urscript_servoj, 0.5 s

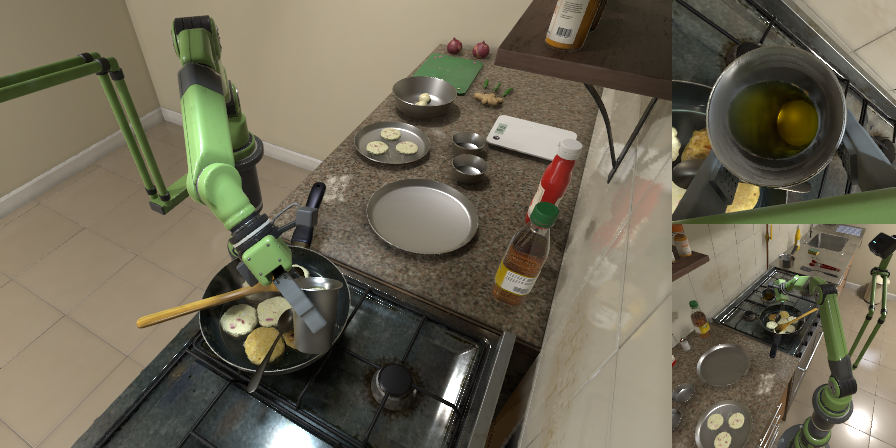R joints 47 42 75 44 40 35, 510 -386 1046, 73 -11 -68, 48 -61 62, 64. Camera 704 -659 1561, -36 62 -70, 87 50 -1
servoj([0.8173, 0.7373, 1.3145, 0.7631, 0.6964, 0.6171])
rq_move(99)

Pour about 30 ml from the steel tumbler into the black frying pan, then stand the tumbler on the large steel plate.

servoj([0.8015, 0.6737, 1.5452, 1.3655, 0.4877, 0.0040])
rq_move(141)
